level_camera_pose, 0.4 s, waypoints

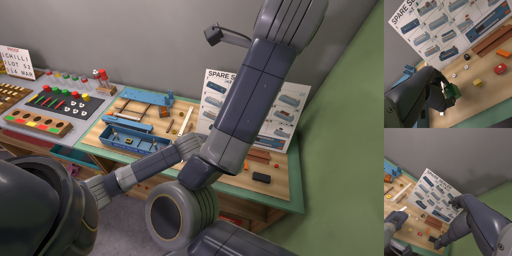R 146 295 360, 0 100 0, 35 0 94, 96, tips 15 -12 123, 21 106 124, 4 106 125, -13 107 122, -28 104 102. L 38 623 384, 0 100 0, -29 0 -96, 18, tips 15 -24 124, 15 -70 125, 6 -44 70, -10 -40 62, -21 -40 56. Base. Head 20 50. Camera 695, 0 77 64, 100 0 0
R537574340500600500535500594096t500500500i500500500m500500500r500500500l500500500 L510656346500600500471500404018t500500500i500500500m500500500r500500500l500500500 B500500500 E500500

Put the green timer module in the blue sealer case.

R536574340 L498645363500600500471500404004t501488497i502512497m500500497r500500496l500500497
